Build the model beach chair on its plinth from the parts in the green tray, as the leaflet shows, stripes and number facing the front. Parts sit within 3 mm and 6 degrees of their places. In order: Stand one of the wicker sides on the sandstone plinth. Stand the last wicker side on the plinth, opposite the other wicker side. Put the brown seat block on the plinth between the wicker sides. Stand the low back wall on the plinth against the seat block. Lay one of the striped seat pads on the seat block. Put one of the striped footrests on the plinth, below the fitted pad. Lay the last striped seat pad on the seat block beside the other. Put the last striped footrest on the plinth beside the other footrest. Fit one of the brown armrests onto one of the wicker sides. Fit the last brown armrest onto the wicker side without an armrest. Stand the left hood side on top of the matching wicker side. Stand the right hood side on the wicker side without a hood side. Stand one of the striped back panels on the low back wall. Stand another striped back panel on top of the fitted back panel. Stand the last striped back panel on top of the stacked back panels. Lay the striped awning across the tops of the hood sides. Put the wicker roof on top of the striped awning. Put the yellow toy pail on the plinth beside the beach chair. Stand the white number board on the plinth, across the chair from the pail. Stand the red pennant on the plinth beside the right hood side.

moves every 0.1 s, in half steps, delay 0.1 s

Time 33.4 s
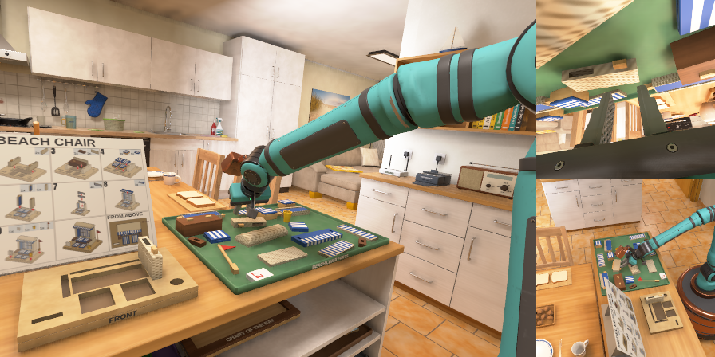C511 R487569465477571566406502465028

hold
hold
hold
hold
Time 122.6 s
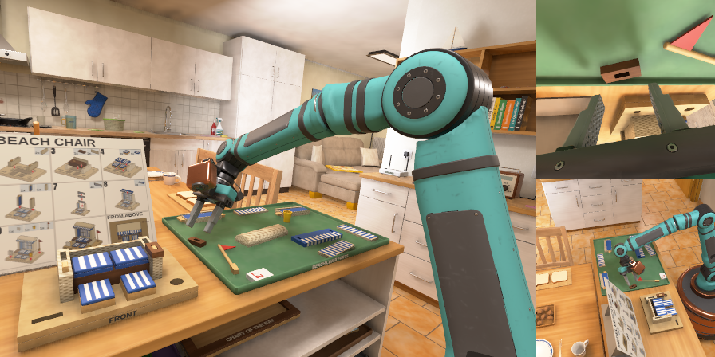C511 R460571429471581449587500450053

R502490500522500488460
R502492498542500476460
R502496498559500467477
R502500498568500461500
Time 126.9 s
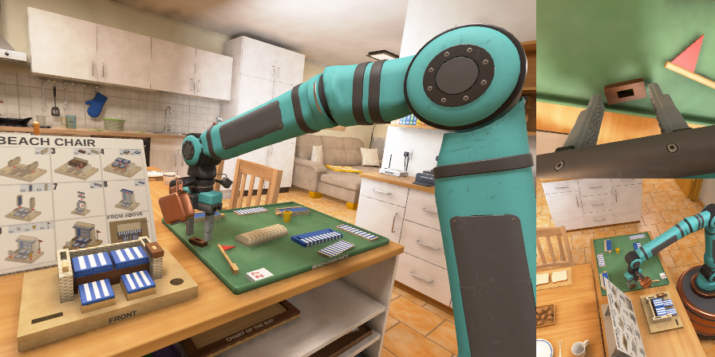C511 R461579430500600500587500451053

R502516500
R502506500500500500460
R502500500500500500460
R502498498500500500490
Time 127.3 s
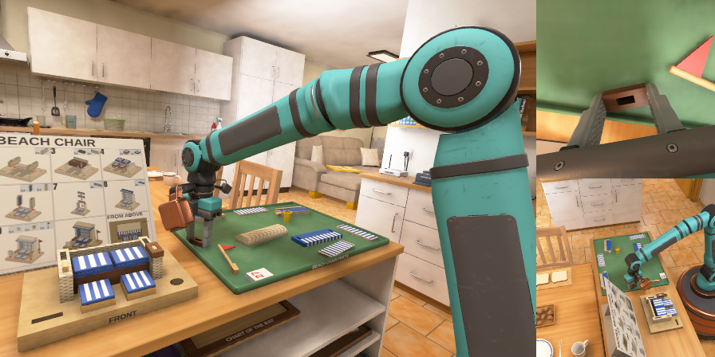C511 R461581430500600500587500451047

R502498498500500500490
R502494498500500500490
R502482498
R499462496500502500500
R492436481500504500500
R480414459500508500500
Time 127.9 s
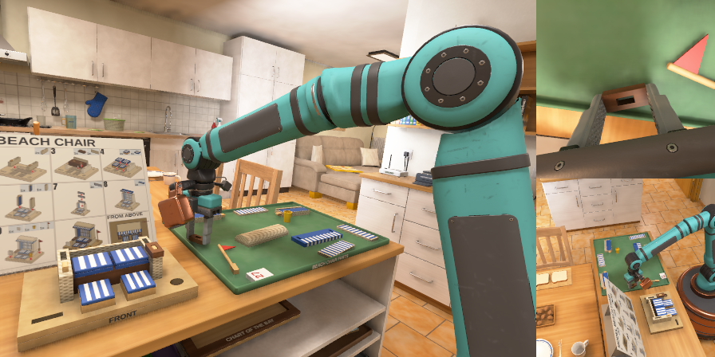C511 R461576429500600500587500450047

R461406422502512500500
R445408390502516500500
R432422366500520500500
R426434355498522500500
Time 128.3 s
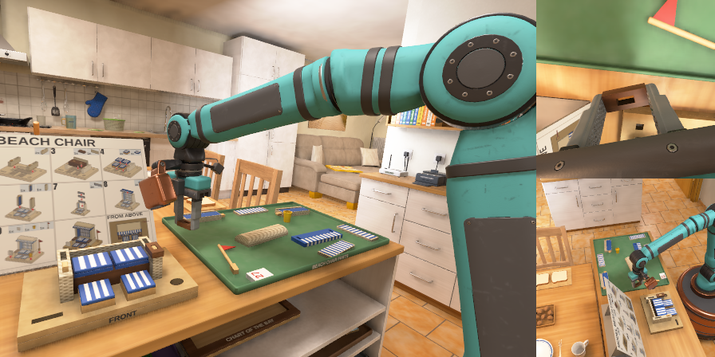C511 R453562414500600501582500443047

R422448348498524502500
R420458344498524502500
R419468340498524502500
R419478340498524500500
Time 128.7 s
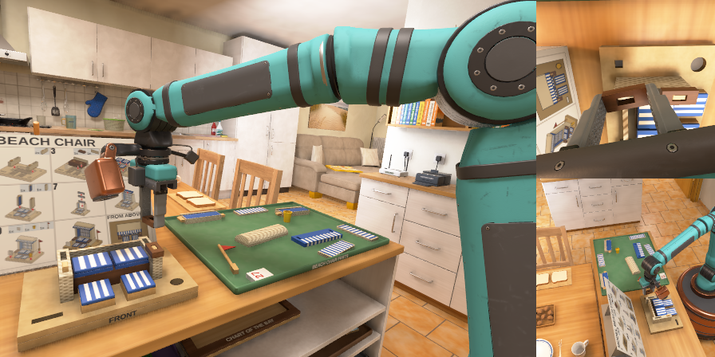C511 R440555390500600501574500433047

R420490346498524500500
R424500356498522500500
R436512376498520502500
R450522397498516502500
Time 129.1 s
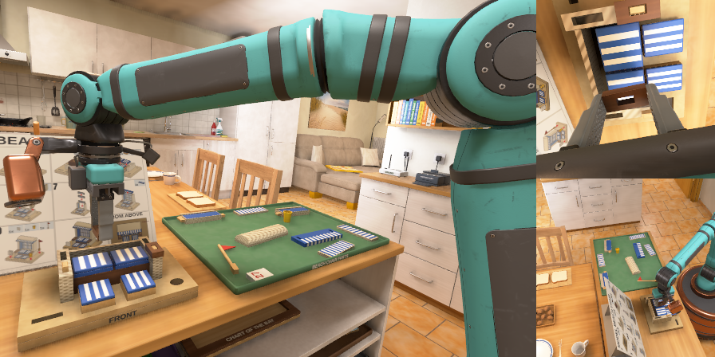C511 R427554367500600500565500424047

R467528431
R482528461500506500500
R493520483
R499510494
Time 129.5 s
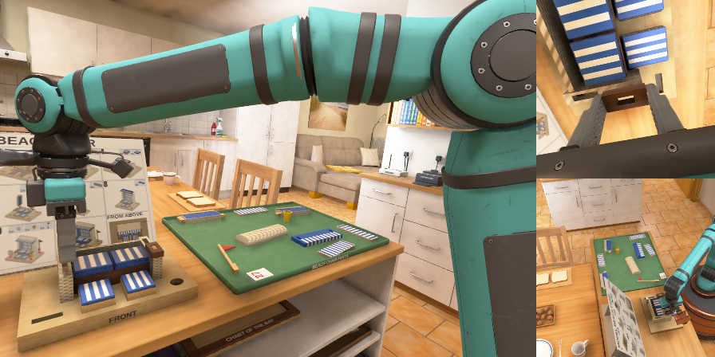C511 R423559358500600500561500421047

hold
R502500498
hold
hold
hold
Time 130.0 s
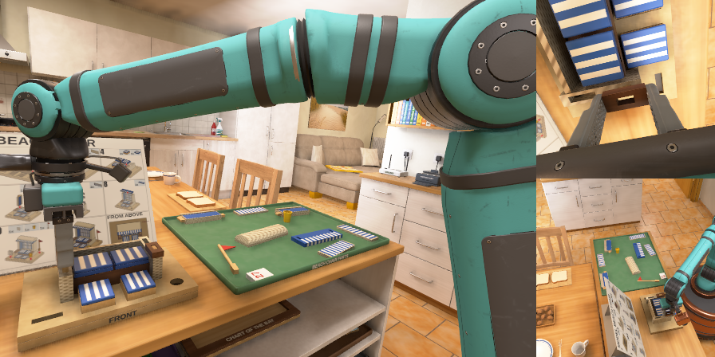C511 R423560358500600500561500421047

hold
R502500500
R502504500
R502508500
R502512500
R502512500
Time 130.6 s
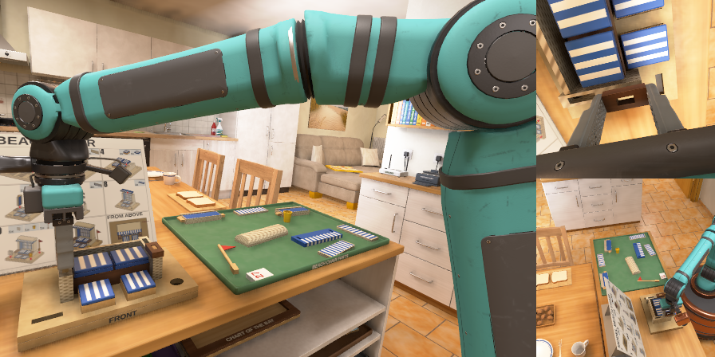C511 R423561358500600500561500421047

R502512500
R504512499
R504512497
hold
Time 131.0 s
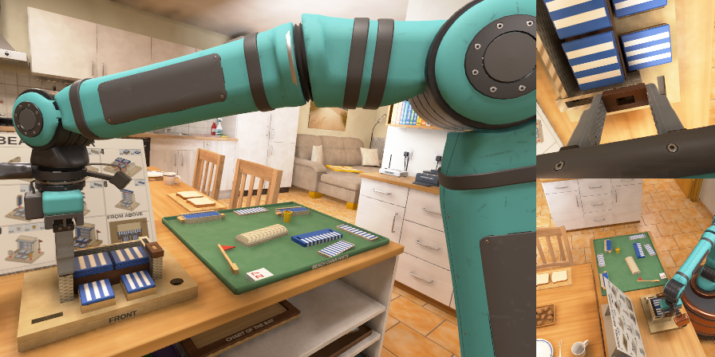C511 R423563358500600500561500421047

hold
hold
R502498500500500500510
R502498500500500500507
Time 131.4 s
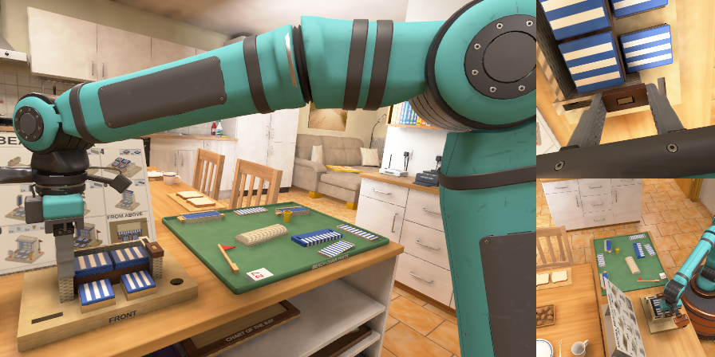C511 R423564358500600500561500421049

hold
R502486498
R504470497
R509458506502506500500
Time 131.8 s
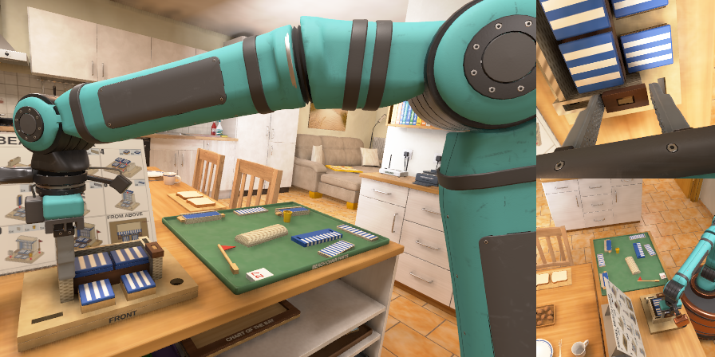C511 R423564358500600500561500421054

R518454521502514498500
R536460550505530495500
R554466581508550490500
R576476612512568488500
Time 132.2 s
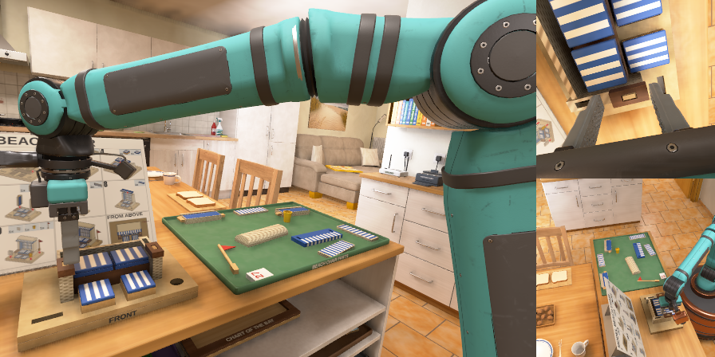C511 R426557363502600501553500415054

R590482632516580487512
R598488644520588486500
R602490650522590488500
R602494652526592489500
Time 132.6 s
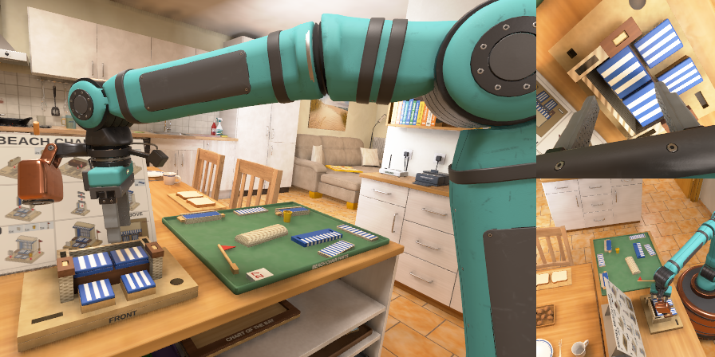C511 R440555383511599506512505401066

R604496653529592491500
R604498653531592490500
R604500653533590492500
R604502651535588493500
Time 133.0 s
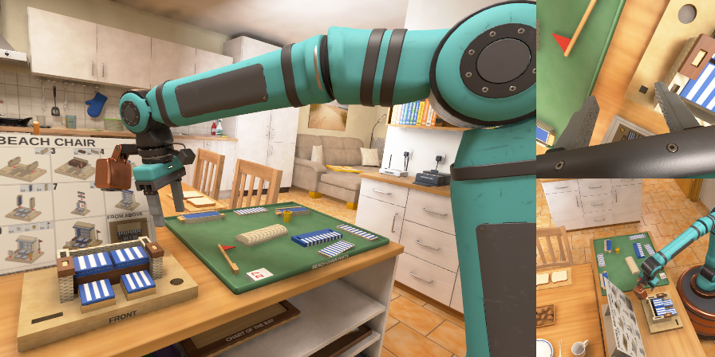C511 R456555408521597512462520410066

R604502651540588495500
R604504651542586496500
R602506654544586498500
R602506654547584499500
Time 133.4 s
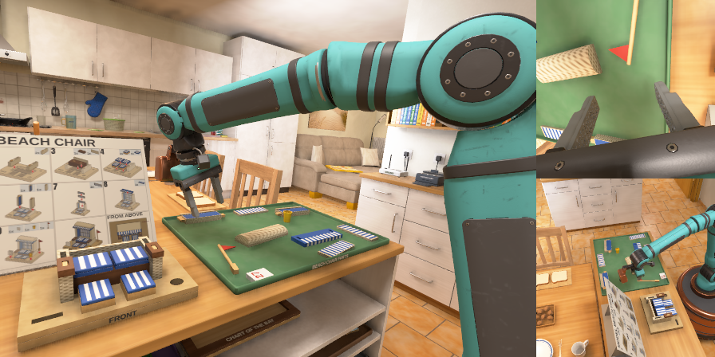C511 R472556433531593519426536444066

R602508654549584501500
R604510653549582501500
R604512653551580503500
R604514651554580504500
